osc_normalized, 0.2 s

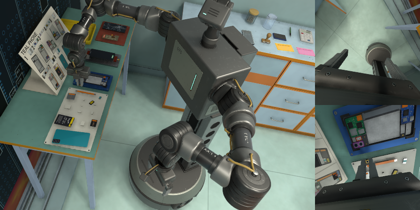R 483 -395 846, -1 0 -100, -82 58 1, 10. L 408 335 1040, 0 0 -100, 0 -100 0, 110. Base. Camera 738 650 2011, -39 -50 -77, -88 46 15

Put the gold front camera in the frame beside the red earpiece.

[-0.059, -0.223, -0.023, -0.001, -0.005, 0.009, 0.87, 0.000, 0.000, 0.000, 0.000, 0.000, 0.000, -1.00, 0.000, 0.000, 0.000]
